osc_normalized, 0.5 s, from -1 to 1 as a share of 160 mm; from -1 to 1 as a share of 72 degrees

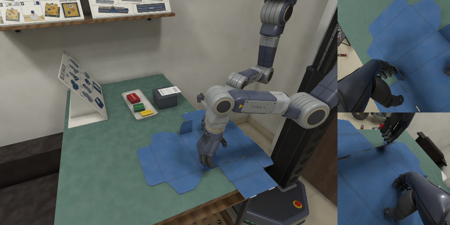R 427 -62 817, 0 -1 -100, 97 25 -1, 60, tips 15 10 124, 21 85 125, 4 84 125, -12 85 122, -28 87 109. L 533 93 874, -60 0 -80, -80 0 60, 60, tips 15 -9 124, 21 -83 125, 4 -85 126, -12 -85 122, -27 -87 109. Base. Camera 859 483 1387, -29 -77 -57, -93 37 -2

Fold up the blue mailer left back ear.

[0.001, -0.002, -0.001, 0.000, 0.000, 0.000, -0.24, 0.000, 0.000, 0.000, 0.002, -0.007, 0.004, -0.001, 0.005, 0.006, 0.000, 0.000, 0.000, 0.000, 0.000, 0.000, 0.011, -0.173, -0.137, 0.000, 0.000, 0.000, -0.25, 0.000, 0.000, 0.000, 0.002, -0.003, 0.007, 0.000, 0.000, 0.000, 0.000, 0.000, 0.000, 0.000, 0.000, 0.000, 0.000, 0.000, 0.000]
